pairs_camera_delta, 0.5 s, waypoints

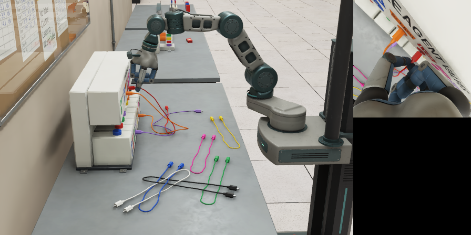R -155 -124 1867, -29 90 33, -5 -36 93, 0, tips 0 -17 155, -23 0 94, 0 -3 147, 15 0 121. Base. Camera 789, -1 -93 -37

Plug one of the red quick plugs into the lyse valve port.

position x=-10 y=+1 z=-2 rotation rx=+0.1 ry=-0.2 rz=+0.9 thumb thumb_x=+0 thumb_y=+10 thumb_z=-5 index index_x=+0 index_y=+0 index_z=+4 middle middle_x=+0 middle_y=-4 middle_z=-2 ring ring_x=+6 ring_y=+0 ring_z=-11 | base forward=+0 left=+0 turn_left=+0.0
